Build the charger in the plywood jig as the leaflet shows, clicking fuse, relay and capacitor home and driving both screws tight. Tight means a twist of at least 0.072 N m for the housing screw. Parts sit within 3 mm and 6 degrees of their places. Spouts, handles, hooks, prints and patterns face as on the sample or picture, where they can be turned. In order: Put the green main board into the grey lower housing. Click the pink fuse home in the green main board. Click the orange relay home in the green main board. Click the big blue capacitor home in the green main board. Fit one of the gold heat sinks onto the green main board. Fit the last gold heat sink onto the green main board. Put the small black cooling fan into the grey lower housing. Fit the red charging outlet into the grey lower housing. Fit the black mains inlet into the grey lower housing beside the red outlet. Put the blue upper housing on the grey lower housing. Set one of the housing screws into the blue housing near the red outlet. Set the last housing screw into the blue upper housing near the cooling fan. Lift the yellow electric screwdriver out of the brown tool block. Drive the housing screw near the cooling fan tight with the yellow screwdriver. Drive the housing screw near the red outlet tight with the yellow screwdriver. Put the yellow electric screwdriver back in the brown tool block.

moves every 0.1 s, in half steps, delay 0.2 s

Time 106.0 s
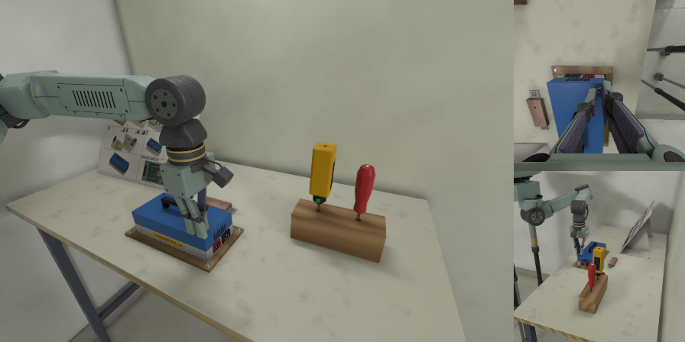C525 R466575345500600502455502411008e377513356

hold
hold
hold
R500486500
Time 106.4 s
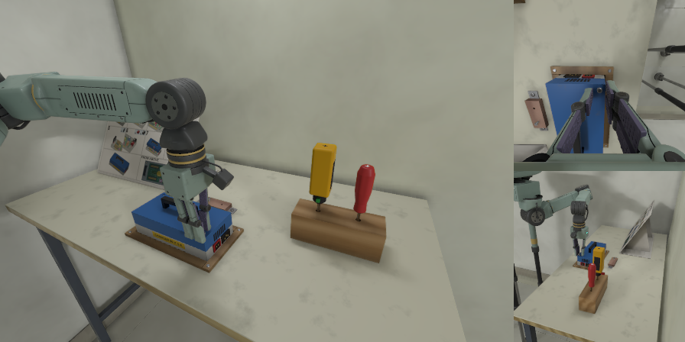C525 R466575345500600502455502411021e377513357

R499470503
R496456520
R493448541
R489454567500502500500
